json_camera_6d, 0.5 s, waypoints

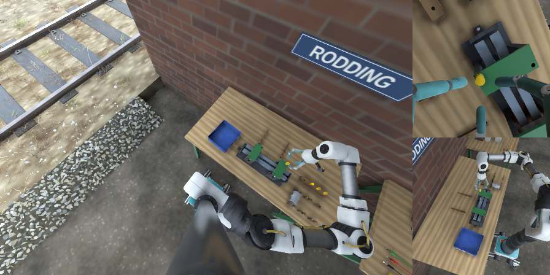R 570 162 913, -6 36 93, -99 -14 0, 50, tips 0 -32 199, 27 16 199, -27 15 200. Base. Camera 1120, -1 -36 -93
{"arm": {"position": [0.570, 0.162, 0.913], "rotation": [-0.131, 0.924, -0.360, -0.990, -0.142, -0.005], "gripper": 0.050, "thumb": [0.000, -0.032, 0.199], "index": [0.027, 0.016, 0.199], "middle": [-0.027, 0.015, 0.200]}, "base": [0.000, 0.000, 0.000]}

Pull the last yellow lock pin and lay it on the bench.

{"arm": {"position": [0.570, 0.182, 0.959], "rotation": [-0.131, 0.924, -0.360, -0.990, -0.142, -0.005], "gripper": 0.046, "thumb": [0.000, -0.029, 0.199], "index": [0.026, 0.015, 0.199], "middle": [-0.025, 0.015, 0.199]}, "base": [0.000, 0.000, 0.000]}
